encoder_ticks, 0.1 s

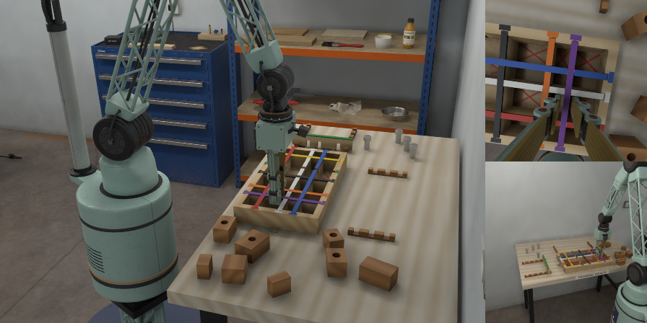R joints 64 19 138 1 24 0, 244 -428 900, 1 1 -100, -90 -43 -1, 24. Torso joints 21. Base. Camera -787 -1360 1682, 62 65 -44, 71 -71 -4
2773,2259,3616,2060,2319,2048,24,21,0,0,2048

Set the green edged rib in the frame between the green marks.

2765,2235,3602,2059,2356,2058,24,21,0,0,2048
